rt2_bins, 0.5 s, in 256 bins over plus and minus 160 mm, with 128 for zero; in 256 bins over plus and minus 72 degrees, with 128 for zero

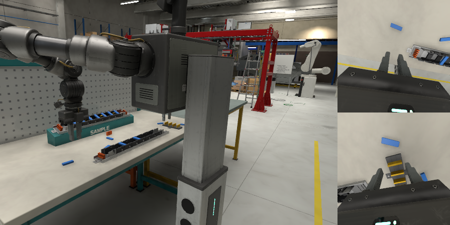R 499 -480 57, -1 0 -100, 8 -100 0, 62. L 353 300 145, 0 0 -100, 11 -99 0, 22. Base. Camera -505 712 476, 62 -75 -23, -76 -64 4

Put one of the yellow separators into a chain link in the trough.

0 129 128 125 128 127 129 112 128 128 128 128 128 128 203 128 128 128
